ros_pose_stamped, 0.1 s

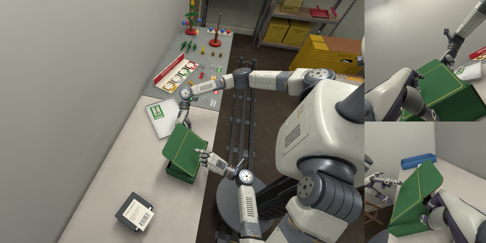R 518 -21 100, -64 28 -72, 43 90 -3, 0, tips 15 39 124, 17 52 126, 7 45 63, -10 42 56, -22 42 51. L 407 85 112, 73 -18 -66, -67 1 -74, 69, tips 15 10 124, 15 -104 124, 7 -43 74, -10 -40 66, -21 -39 60. Base. Camera 372 459 909, 21 -55 -81, -92 -39 2
right_pose: {position: {x: 0.5181, y: -0.0212, z: 0.0997}, orientation: {x: -0.209, y: -0.902, z: -0.072, w: 0.370}}
right_gripper: {position: 0.0000}
right_thumb: {thumb_x: 0.0153, thumb_y: 0.0391, thumb_z: 0.1237}
right_index: {index_x: 0.0169, index_y: 0.0519, index_z: 0.1255}
right_middle: {middle_x: 0.0067, middle_y: 0.0447, middle_z: 0.0629}
right_ring: {ring_x: -0.0099, ring_y: 0.0424, ring_z: 0.0561}
right_little: {little_x: -0.0219, little_y: 0.0419, little_z: 0.0507}
left_pose: {position: {x: 0.4070, y: 0.0848, z: 0.1125}, orientation: {x: -0.617, y: 0.671, z: -0.342, w: 0.229}}
left_gripper: {position: 0.0689}
left_thumb: {thumb_x: 0.0150, thumb_y: 0.0102, thumb_z: 0.1236}
left_index: {index_x: 0.0151, index_y: -0.1041, index_z: 0.1242}
left_middle: {middle_x: 0.0066, middle_y: -0.0432, middle_z: 0.0740}
left_ring: {ring_x: -0.0100, ring_y: -0.0400, ring_z: 0.0660}
left_little: {little_x: -0.0211, little_y: -0.0392, little_z: 0.0596}
base: {forward: 0.0000, left: 0.0000, turn_left: 0.000}

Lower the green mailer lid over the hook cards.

right_pose: {position: {x: 0.5178, y: -0.0206, z: 0.0991}, orientation: {x: -0.210, y: -0.902, z: -0.072, w: 0.370}}
right_gripper: {position: 0.0003}
right_thumb: {thumb_x: 0.0217, thumb_y: 0.0530, thumb_z: 0.1187}
right_index: {index_x: 0.0186, index_y: 0.0406, index_z: 0.1212}
right_middle: {middle_x: 0.0067, middle_y: 0.0447, middle_z: 0.0628}
right_ring: {ring_x: -0.0104, ring_y: 0.0419, ring_z: 0.0567}
right_little: {little_x: -0.0215, little_y: 0.0419, little_z: 0.0506}
left_pose: {position: {x: 0.4146, y: 0.0860, z: 0.1069}, orientation: {x: -0.617, y: 0.671, z: -0.342, w: 0.229}}
left_thumb: {thumb_x: 0.0151, thumb_y: 0.0104, thumb_z: 0.1239}
left_index: {index_x: 0.0155, index_y: -0.1042, index_z: 0.1245}
left_middle: {middle_x: 0.0067, middle_y: -0.0435, middle_z: 0.0733}
left_ring: {ring_x: -0.0100, ring_y: -0.0401, ring_z: 0.0659}
left_little: {little_x: -0.0208, little_y: -0.0392, little_z: 0.0597}
